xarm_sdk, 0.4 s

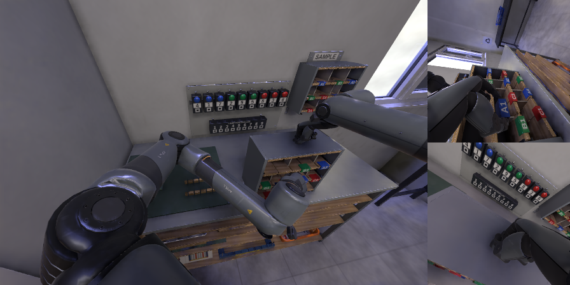R 687 35 280, -14 -7 -99, 76 63 -15, 0, tips 37 65 100, 25 45 63, 6 40 65, -13 37 59. L 518 38 194, 46 46 -76, -80 59 -13, 18, tips 17 -22 123, 25 -68 124, 6 -45 65, -13 -42 57. Base. Head 37 38. Camera 112 50 644, 63 47 -61, 60 -80 0
right.set_servo_cartesian([687.2, 34.7, 280.2, -171.1, -1.9, 129.7])
right.set_gripper_position(0)
right.move_thumb(36.6, 65.0, 99.6)
right.move_index(25.0, 44.7, 62.9)
right.move_middle(5.6, 40.2, 64.8)
right.move_ring(-13.0, 37.5, 59.3)
left.set_servo_cartesian([518.2, 38.2, 194.4, -170.7, 39.4, -120.2])
left.set_gripper_position(159)
left.move_thumb(16.8, -22.0, 123.1)
left.move_index(25.4, -68.0, 124.4)
left.move_middle(5.6, -45.0, 64.6)
left.move_ring(-13.5, -42.1, 57.4)
base.move(0.0, 0.0, 0.0)
head.move(36.7, 38.0)

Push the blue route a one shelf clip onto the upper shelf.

right.set_servo_cartesian([686.9, 31.2, 254.1, -168.1, -1.1, 129.7])
right.move_thumb(36.2, 49.6, 114.1)
right.move_index(25.0, 44.5, 63.8)
right.move_middle(5.6, 39.9, 64.9)
right.move_ring(-13.4, 37.5, 59.8)
left.set_servo_cartesian([557.8, 46.6, 202.3, -171.1, 38.8, -120.9])
left.set_gripper_position(18)
left.move_thumb(17.5, -30.6, 121.5)
left.move_index(24.9, -59.0, 122.5)
left.move_middle(5.6, -45.0, 63.6)
left.move_ring(-13.5, -43.1, 56.4)
